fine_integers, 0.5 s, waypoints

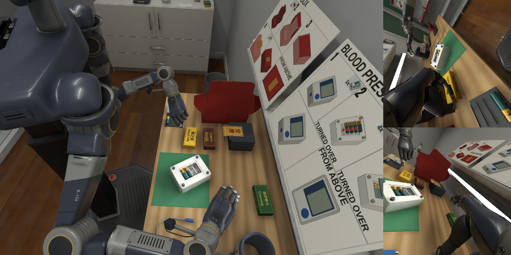R 373 -421 898, 33 29 -90, 68 59 44, 96, tips 15 -24 116, 21 118 117, 4 118 118, -12 119 114, -28 113 96. L 382 23 854, 37 -9 -92, 26 97 1, 29, tips 15 -16 124, 15 -76 125, 6 -43 66, -10 -41 58, -21 -40 53. Base. Camera 187 -625 1606, 23 61 -76, 95 -32 3
37326,-42129,89758,11989,26292,6090,9600,1547,-2377,11643,2131,11784,11676,417,11844,11814,-1223,11855,11408,-2759,11269,9612,38211,2347,85439,3597,27234,-613,2877,1541,-1566,12417,1456,-7559,12538,617,-4325,6578,-971,-4060,5825,-2129,-4022,5296,0,0,0

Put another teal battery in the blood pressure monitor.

37326,-42121,89768,11988,26291,6091,9600,1548,-2400,11633,2131,11798,11669,421,11882,11838,-1223,11772,11463,-2837,11543,9337,37003,-9471,87032,808,28324,-105,1428,1597,-2778,12240,1601,-6333,12345,618,-4429,6327,-975,-4099,5720,-2132,-4139,5137,6,-12,0
